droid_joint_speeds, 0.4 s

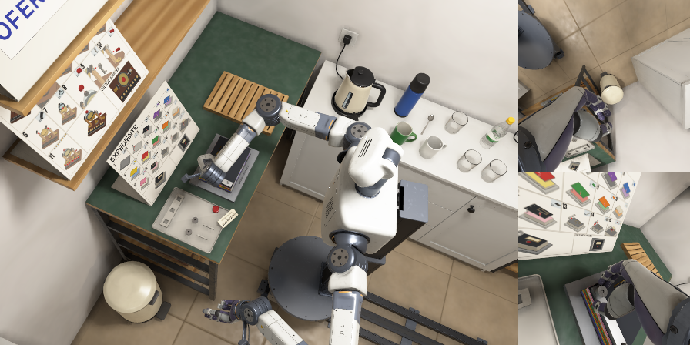R joints 80 19 -100 81 53 -101 129, 605 -148 88, 0 -5 -100, 42 -91 4, 32, tips 15 23 125, 24 70 125, 7 70 126, -10 41 65, -21 39 59. L joints 48 95 -74 131 46 -43 -125, 463 403 159, 95 -3 -31, 31 1 95, 10, tips 15 -34 124, 24 -59 125, 7 -60 125, -10 -40 66, -21 -39 59. Torso joints 777. Camera 398 645 1703, -1 -46 -89, -98 -17 10

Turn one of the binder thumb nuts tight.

[0.13, 0.43, -0.23, 0.60, -0.44, 0.82, -0.92, 0.66, 0.000, 0.000, 0.000, 0.000, 0.000, 0.000, 0.000, 0.000, 0.000, 0.000, -0.003, 0.003, 0.001, -0.001, 0.002, 0.00, 0.00, 0.00, -0.01, 0.00, 0.01, 0.00, 0.90, 0.000, 0.000, 0.000, 0.000, 0.000, 0.000, 0.000, 0.000, 0.000, 0.000, 0.000, 0.000, 0.000, 0.000, 0.000, 0.002]
